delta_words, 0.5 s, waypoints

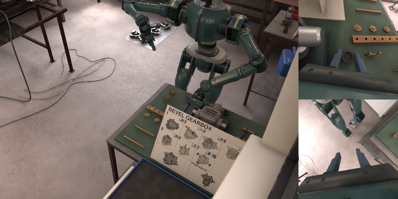R 7 1090 1637, 31 94 12, 36 0 -93, 48. L 196 1264 1185, -55 71 -44, -63 0 78, 38. Base. Camera 2157, -1 69 72, 100 1 0

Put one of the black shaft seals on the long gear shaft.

L right 6 up 49 away 10 tipnear 16 cw 17 tipright 14 close 37 B500500500
